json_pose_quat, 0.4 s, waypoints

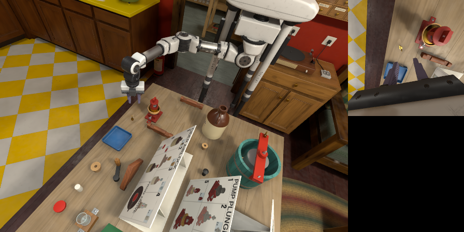R 659 -478 938, 0 0 -100, -44 90 0, 38. Base. Camera 1208 -119 1613, -62 -14 -77, -35 93 11
{"arm": {"position": [0.659, -0.478, 0.938], "rotation": [0.001, -0.224, 0.974, 0.002], "gripper": 0.038}, "base": [0.000, 0.000, 0.000]}

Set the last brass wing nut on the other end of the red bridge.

{"arm": {"position": [0.662, -0.505, 0.814], "rotation": [-0.001, -0.277, 0.961, 0.001]}}
